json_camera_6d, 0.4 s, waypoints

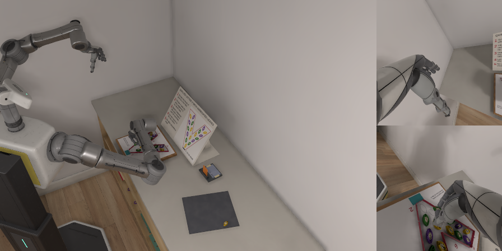R -317 109 2073, -2 73 68, -79 -43 44, 1, tips 18 38 122, 19 63 124, 7 48 74, -11 44 66. L -504 -340 1908, -2 73 68, -29 65 -71, 104, tips 9 10 133, 25 -112 135, 6 -113 135, -11 -113 131. Base. Camera 1547, 1 -73 -68
{"right": {"position": [-0.317, 0.109, 2.073], "rotation": [-0.617, 0.528, -0.583, -0.787, -0.429, 0.444], "gripper": 0.001, "thumb": [0.018, 0.038, 0.122], "index": [0.019, 0.063, 0.124], "middle": [0.007, 0.048, 0.074], "ring": [-0.011, 0.044, 0.066]}, "left": {"position": [-0.504, -0.340, 1.908], "rotation": [0.957, 0.207, -0.202, -0.289, 0.647, -0.706], "gripper": 0.104, "thumb": [0.009, 0.010, 0.133], "index": [0.025, -0.112, 0.135], "middle": [0.006, -0.113, 0.135], "ring": [-0.011, -0.113, 0.131]}, "base": [0.000, 0.000, 0.000]}

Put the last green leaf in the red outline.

{"right": {"position": [-0.317, 0.112, 2.076], "rotation": [-0.598, 0.539, -0.594, -0.801, -0.417, 0.429], "gripper": 0.000, "thumb": [0.017, 0.041, 0.121], "index": [0.019, 0.061, 0.123], "middle": [0.007, 0.047, 0.074], "ring": [-0.011, 0.044, 0.065]}, "left": {"position": [-0.503, -0.340, 1.908], "rotation": [0.957, 0.207, -0.203, -0.290, 0.647, -0.705], "gripper": 0.104, "thumb": [0.009, 0.010, 0.133], "index": [0.025, -0.112, 0.135], "middle": [0.006, -0.113, 0.135], "ring": [-0.011, -0.113, 0.131]}, "base": [0.000, 0.000, 0.000]}
